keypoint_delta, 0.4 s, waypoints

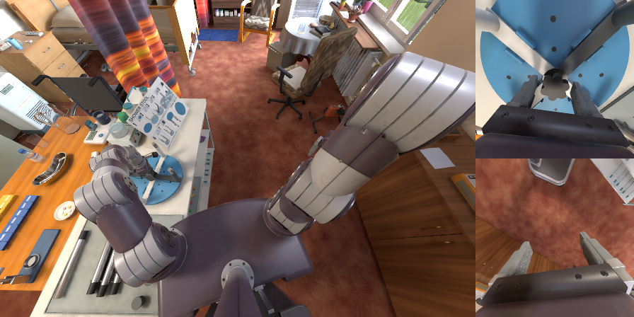R 331 530 299, 0 100 -1, -74 1 67, 94. L -506 844 385, 0 100 0, 42 0 -91, 66. Base. Camera 925, 0 87 50, 100 0 0

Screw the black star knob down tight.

R500500500 L500500500546501553454500446 B500500499
